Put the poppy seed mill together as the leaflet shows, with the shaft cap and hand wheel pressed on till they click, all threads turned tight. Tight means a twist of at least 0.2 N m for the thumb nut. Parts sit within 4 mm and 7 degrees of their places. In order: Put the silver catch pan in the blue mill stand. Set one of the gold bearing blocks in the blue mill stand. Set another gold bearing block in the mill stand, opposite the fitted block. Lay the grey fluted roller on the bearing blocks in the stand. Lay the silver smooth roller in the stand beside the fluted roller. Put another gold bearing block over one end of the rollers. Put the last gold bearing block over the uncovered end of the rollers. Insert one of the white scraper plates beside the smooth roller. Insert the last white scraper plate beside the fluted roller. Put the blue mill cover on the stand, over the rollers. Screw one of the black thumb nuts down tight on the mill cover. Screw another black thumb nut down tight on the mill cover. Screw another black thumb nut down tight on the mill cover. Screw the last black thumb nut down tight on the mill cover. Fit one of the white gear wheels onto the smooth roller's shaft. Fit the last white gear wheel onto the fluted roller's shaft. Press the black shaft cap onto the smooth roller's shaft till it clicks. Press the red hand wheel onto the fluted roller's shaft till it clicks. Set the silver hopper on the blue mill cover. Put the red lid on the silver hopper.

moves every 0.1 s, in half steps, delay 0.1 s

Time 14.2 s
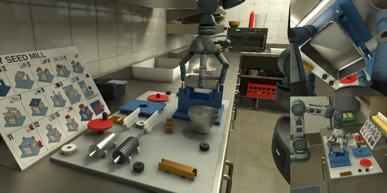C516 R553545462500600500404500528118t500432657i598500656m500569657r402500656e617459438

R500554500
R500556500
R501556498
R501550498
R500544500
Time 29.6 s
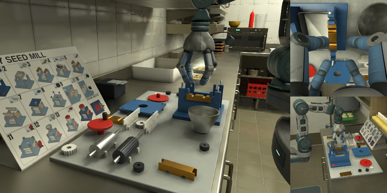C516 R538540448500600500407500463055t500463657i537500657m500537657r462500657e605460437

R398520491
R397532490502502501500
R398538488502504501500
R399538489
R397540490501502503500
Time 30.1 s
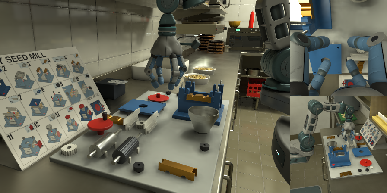C516 R514546446501600500406501465055t500463657i537500657m500537657r462500657e583465437

R397540490501502503500
R398540488501502503500
R398538488501504503500
R399538489
R410536491
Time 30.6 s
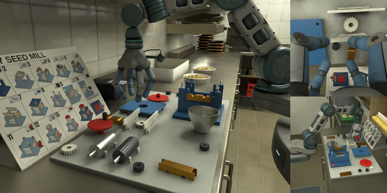C516 R487556443501600500405501467055t500463657i537500657m500537657r462500657e556476435

R423530493501502503500
R447520494
R467512495
R484504499
hold
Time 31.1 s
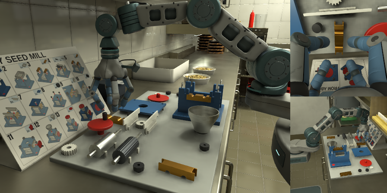C516 R469563441501600500405500469055t500463657i537500657m500537657r462500657e539487432

R500500500
hold
R500502500
R500508500
R500516500e499510504
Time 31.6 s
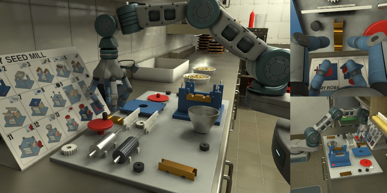C516 R469563441500600500405500469055t500463657i537500657m500537657r462500657e539487432

R502530501e498514506
R501542503
R500544500
R500540500
R502526501
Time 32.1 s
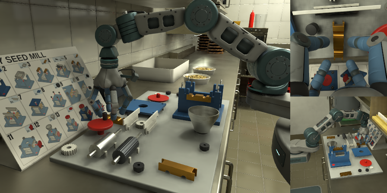C516 R469571441500600500405500469055t500463657i537500657m500537657r462500657e538491433

R502516501
hold
hold
hold
Rt500505500i495500500m500496500r504500500
hold
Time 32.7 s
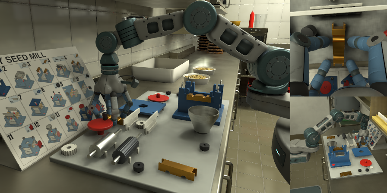C516 R469575442500600500405500469055t500463657i537500657m500537657r462500657e538492433

Rt500505500r504500500
Rt500505500i495500500m500496500r504500500
Rt500505500i495500500m500496500r504500500
Rt500505500r504500500
Rt500505500i495500500m500496500r504500500
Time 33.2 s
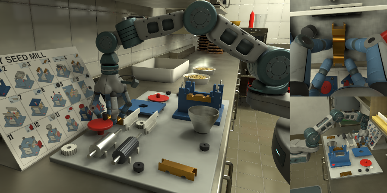C516 R469575442500600500405500469042t500471657i530500657m500532657r468500657e538492433

Rt500505500i495500500m500496500r504500500
Rt500500499i498500500r504500500
Rt500499500i501500500m500496501r504500501
Rm500501500r504500500
Rt500507497i490500496m500494497r506500497
Rt500514495i481500492m500485493r514500493
Rr514500493
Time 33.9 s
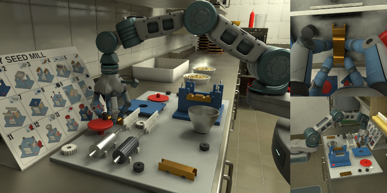C516 R469575442500600500405500469036t500473658i528500658m500528657r474500658e538492433

R500496500t500511496m500485494r514500494
R500492500i483500493r514500494
R500478500502500504500
R501460498505500510500t500511495i482500492m500485493r514500493
R509444501508500517500t500513494i480500491m500482492r516500492
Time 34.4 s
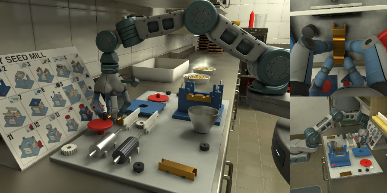C516 R469574442499600500405499469031t500476657i526500657m500526656r475500656e539490433

R518432505509500523500t500514494i478500490m500480491r519500491
R535430513509500520500i477500489r519500491
R552434522506500513500
R571444530503498507500
R587450538501498503500
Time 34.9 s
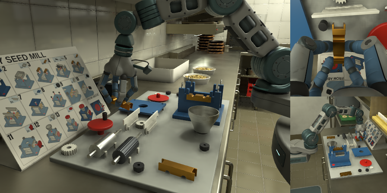C516 R475558444482598508406486468031t500476657i525500657m500525656r476500656e556476433

R595452541500498500500
R597454542
R597454542499498497500
R597454542499498497500
R597458542499496497500
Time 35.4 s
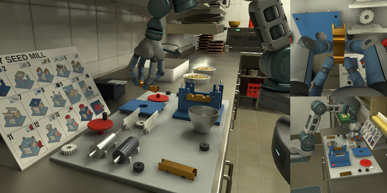C516 R502544456480598508407484466031t500476657i525500657m500525656r476500656e587464438

R599464543
R600474544499498494500m501480491
R600486544498498492500m501480491
R600498544494498487500m501480491
R602504545492498483500m501480491e549500513
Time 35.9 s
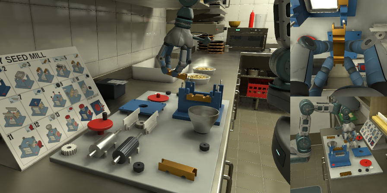C516 R529537467483598507408487464031t500476657i525500657m500525656r476500656e608460439

R599512546493498481500m501480490
R590518542493498481500m501480490
R572524533494498484500m501480490r519499491
R550530523496498488500m501480490r519499491
R530530512498500492500m501480490r519499491
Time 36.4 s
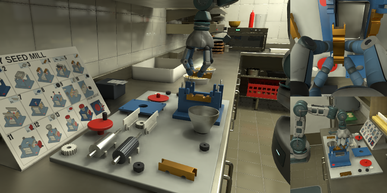C516 R552542477498600501407498462031t500476657i525500657m500525656r476500656e615460442

R511524505i477499489m502480491r519499491
R502514501i477499489m502480491r519499491
Ri477499489m502480490r519499491
Ri477499489m502480490r519499491
R498498499i477499489m502480490r519499491
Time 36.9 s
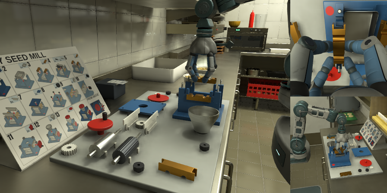C516 R555547478500600500407500463031t500476657i525500657m500525656r476500656e614461443

Ri477499489m502480490r519499491
Ri477499489m502480490r519499491
Ri477499488m502480490r519499491
R500502500i477499488m502480490r519499491
R498504499i477499488m502480490r519499491
R498506499i477499488m502480490r519499491
R498506499i477499488m502480490r519499491
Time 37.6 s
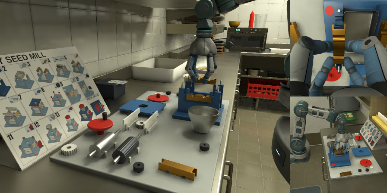C516 R555548478500600500407500463031t500476657i525500657m500525656r476500656e614461443

R500504500i477499488m502480490r519499491
Ri477499488m502480490r519499491
Ri477499488m502480490r519499491
Ri477499488m502480490r519499491
R500500500i477499488m502480490r519499491
R501510498i477499488m502480490r519499491
R501520498i477499488m502480490r519499491
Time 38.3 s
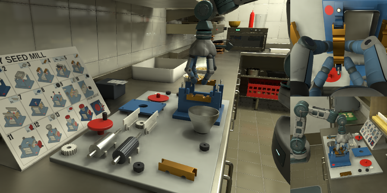C516 R555550478500600500407500463031t500476657i525500657m500525656r476500656e613461443

R500532500i477499488m502480490r519499491
R500536500i477499488m502480490r519499491
R500530500i477499488m502480490r519499491
R498516499i477499488m503480490r519499491
R499506497i477499488m503480490r519499491
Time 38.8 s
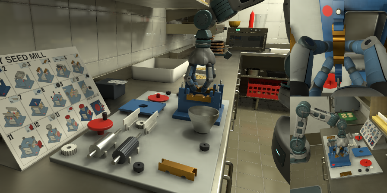C516 R555558478500600500407500463031t500476657i525500657m500525656r476500656e611462445

Ri477499488m503480490r519499491
Ri478499489m503480490r519499491
Ri478499489m503480490r519499491
R500500500t500510496i483499492m502485493r514499494
Rt500504499i494500498m501495498r505500498
Rt500499500i501500500m500501500r499500500
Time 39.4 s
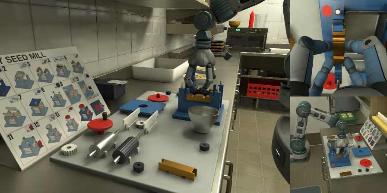C516 R555558478500600500407500462031t500475657i525500657m500526656r475500657e610462445

Rt500497500i503500500m500503500r497500500
Rt500495500i505500500m500505500r495500500
Rt500491500i508500500m500509500r491500500
Rt500491500i508500500m500509501r490500501
Rt500495500i505500500m500504501r495500501
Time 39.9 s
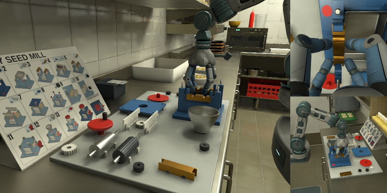C516 R554558478500600500407500462049t500466657i533500658m500534657r466500657e611462445

Rt500499500i501500500r499500500
R500494500
R500486500t500501500m500499500r501500500
R500468500
R500452500
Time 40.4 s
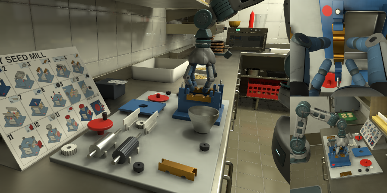C516 R555556478500600500407500463051t500465657i535500658m500535658r465500657e611462444

R500452500
R500464500
R500482500
R500494500
hold
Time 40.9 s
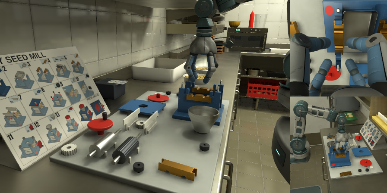C516 R555546478500600500407500463050t500465657i534500658m500535658r465500658e614460442

hold
Ri501500500
Rt500491503i512500503m500508503r488500503
Rt500472505i542500504m500527505r458500504
Rt500455503i573500491m500547503r428500492
Rt500454498i575500479m500550498r425500479
Rt500467495m500537495
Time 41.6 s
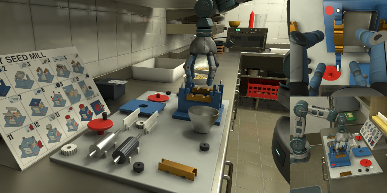C516 R555547478500600500407500463116t500431663i584500660m500566663r417500660e614460442

Ri523500486r474500484
Ri510500492r489500491
Ri506500495
Rt500505499m500495499
R496492495t500511500i503500498m500488500r499500499
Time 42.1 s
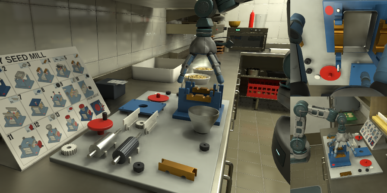C516 R555547478500600500407500463160t500407658i621500640m500593658r377500639e614460442

R492482487499498502500t500511500
R480472472500492500500t500512500m500490499
R467468455500488500500t500511500m500490499
R450474434500484500500t500511500m500490500
R441484418500482500500t500511500m500489500
